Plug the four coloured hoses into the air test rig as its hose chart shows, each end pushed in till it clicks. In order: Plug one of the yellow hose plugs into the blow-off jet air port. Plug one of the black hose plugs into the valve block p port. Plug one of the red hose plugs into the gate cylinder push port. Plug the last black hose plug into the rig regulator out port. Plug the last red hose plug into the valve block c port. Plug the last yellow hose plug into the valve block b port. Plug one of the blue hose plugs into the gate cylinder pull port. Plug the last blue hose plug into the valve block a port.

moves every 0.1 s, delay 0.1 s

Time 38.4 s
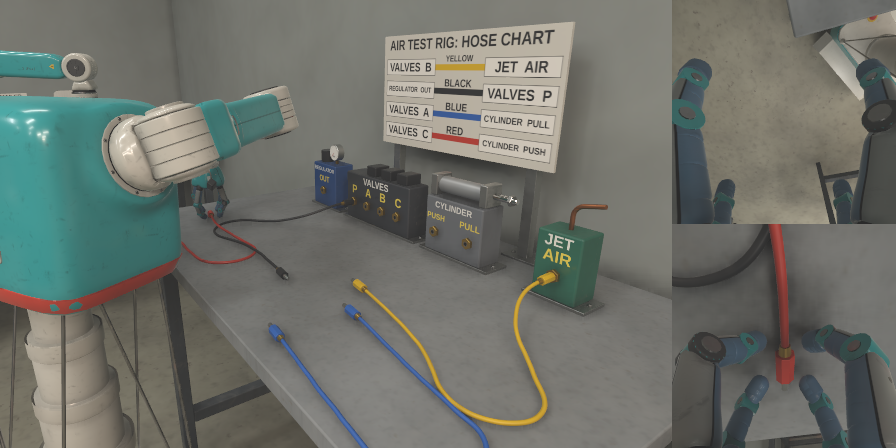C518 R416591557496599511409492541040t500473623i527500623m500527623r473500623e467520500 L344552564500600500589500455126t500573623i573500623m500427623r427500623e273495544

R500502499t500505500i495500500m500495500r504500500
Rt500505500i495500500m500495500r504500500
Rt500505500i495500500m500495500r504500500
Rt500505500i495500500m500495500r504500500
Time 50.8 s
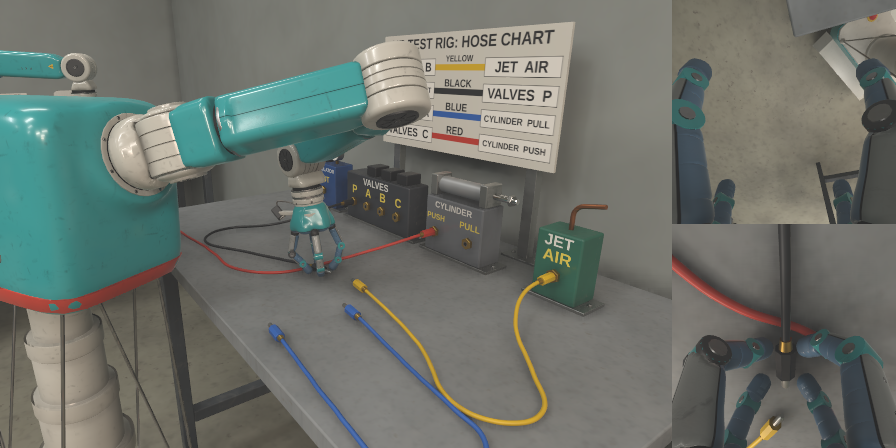C518 R491591467514599490598488515029t500481622i520500622m500523623r477500623e519505418 L343552564500600500589500455126t500573623i573500623m500427623r427500623e273495544

R496503502t500500501i502500501r505500500
R496503502t500496501m500495500r505500500
R496503503m500495500r505500500
Rt500495502m500501500r505500500
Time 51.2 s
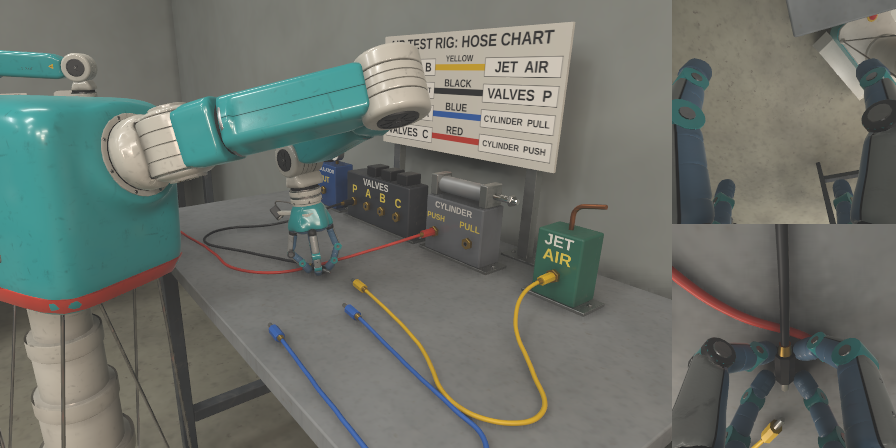C518 R490591467514599490598488514023t500483621i519500621m500520623r481500623e519505419 L343552564500600500589500455126t500573623i573500623m500427623r427500623e273495544

Rt500502500i494500498m500490496r509500496
Rt500517491i475500485m500471481r529500481
Rt500528481i461500468m500458463r541500462
Rt500530476i459500461m500457456r542500456
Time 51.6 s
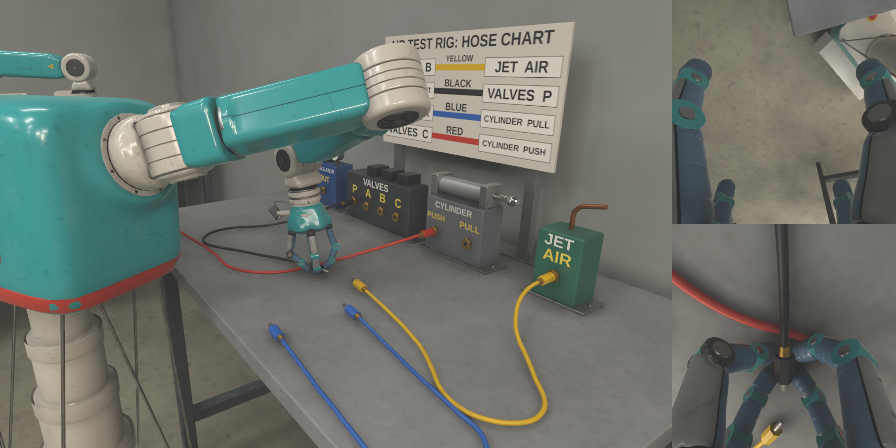C518 R489591468514599490598488514018t500485620i517500621m500517622r485500622e519505420 L343552564500600500589500455126t500573623i573500623m500427623r427500623e273495544

Rm500458458r541500457
Rt500528477i461500463m500459459r540500459
Rt500521486i468500476m500466473r533500473
Rt500503498i490500495m500488493r510500493
Rt500490503i508500502m500508501r490500501
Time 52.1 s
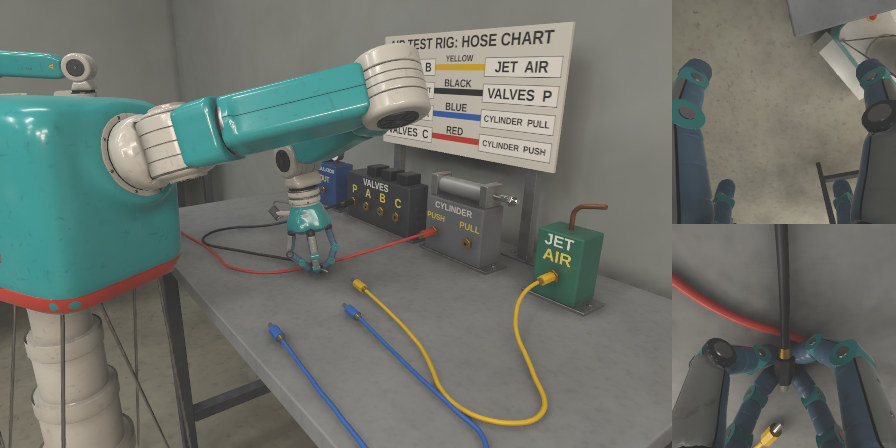C518 R489591468514599490598488514018t500485620i516500621m500516622r485500622e519505420 L343552564500600500589500455126t500573623i573500623m500427623r427500623e273495544

Rt500487504i511500503m500511502r487500502
Rt500486504i512500503m500512502r487500502
Rt500486504i513500503
Rt500485504i513500503m500503500r498500500
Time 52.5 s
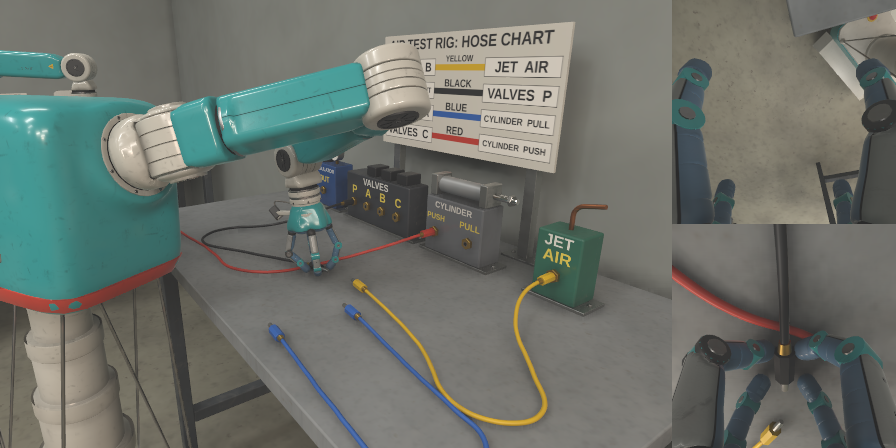C518 R490591468514599490598488514034t500480621i521500621m500528623r472500623e519505420 L343552564500600500589500455126t500573623i573500623m500427623r427500623e273495544

Rt500485504i513500503m500499500
Rt500484505i513500504
Rt500484504
R497503500t500484505i512500504
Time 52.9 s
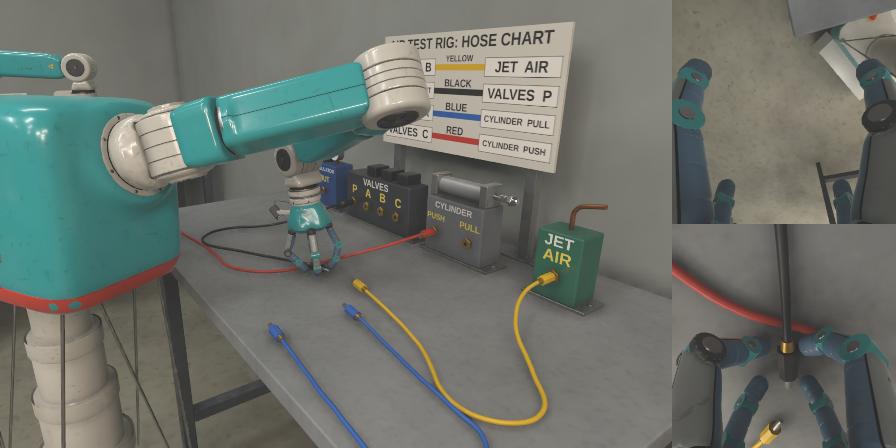C518 R490591468514599490598488514037t500477621i525500622m500527623r473500623e519505419 L343552564500600500589500455126t500573623i573500623m500427623r427500623e273495544

R495504501t500484504i513500503
R493504503t500484504i513500503
R492504504t500484504e500500515
Rt500484504i512500503
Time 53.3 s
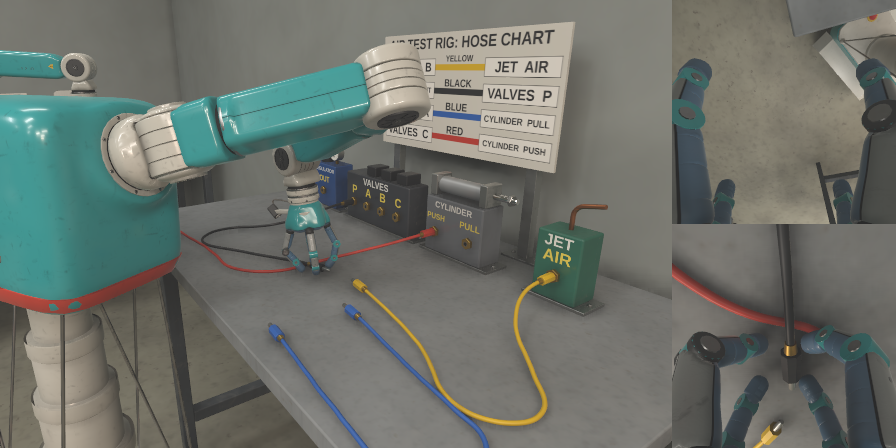C518 R488591469514599490598488514039t500474622i527500622m500527623r473500623e519505422 L343552564500600500589500455126t500573623i573500623m500427623r427500623e273495544

Rt500484504
hold
Rt500484504i511500503
R497505501
R497504504
R498503507t500494503i503500502m500495499r504500500
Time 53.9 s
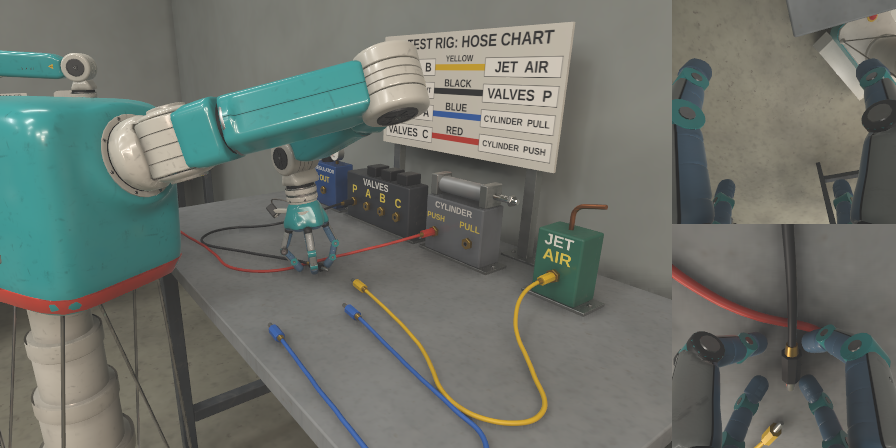C518 R488591469514599490598488514040t500474622i527500623m500527623r473500623e519504423 L343552564500600500589500455126t500573623i573500623m500427623r427500623e273495544

R499503507t500502501i497500501m500494500
R499504504t500505500i495500500r504500500
Rt500505500i494500500m500495500r505500500
Rt500505500i495500500m500495500
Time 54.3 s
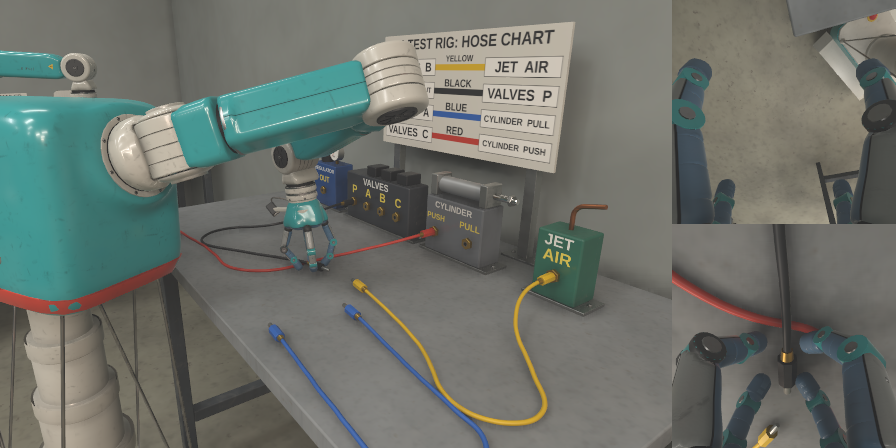C518 R487591471513599490598489515033t500475623i523500623m500522623r476500623e519504424 L343552564500600500589500455126t500573623i573500623m500427623r427500623e273496544

R501504500t500504500i495500500m500494500r505500500
Rt500504500i495500500m500495500r505500500
Rt500504501i495500500m500494500r505500500
Ri495500500m500499499r499500500
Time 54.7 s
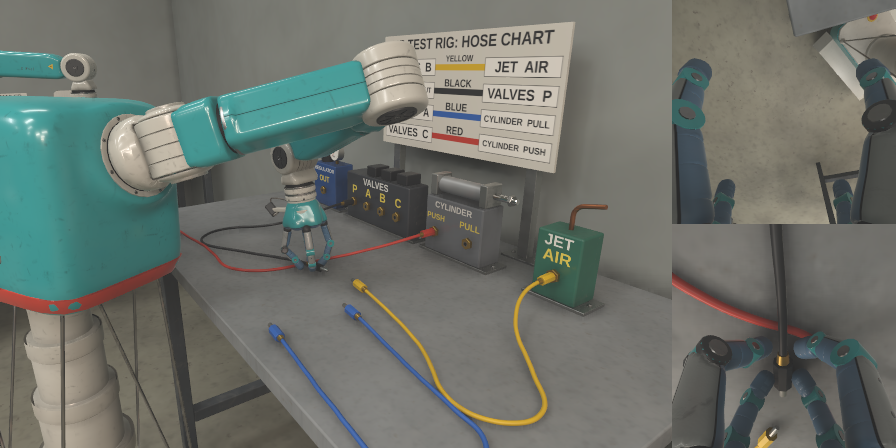C518 R487591471513599490598489515024t500480623i518500623m500517624r481500623e519504425 L343552564500600500589500455126t500573623i573500623m500427623r427500623e273495544

R502503499t500504501i495500500m500500499r499500500
Rt500505500i495500500
Rt500505500i495500500
Rt500505500i495500500
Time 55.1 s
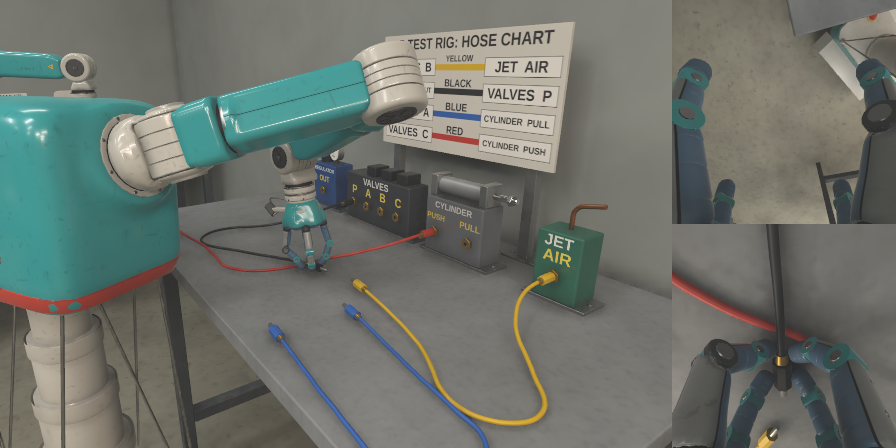C518 R487591471513599490598489515020t500484623i513500623m500518623r479500624e519505425 L343552564500600500589500455126t500573623i573500623m500427623r427500623e273495544

Rt500507497i488500494m500487495r513500495
R503501499t500521486i470500477m500468479r533500479
R502491499t500532473i459500455m500457459r544500459
R501478499t500533471i458500451m500457454r544500455
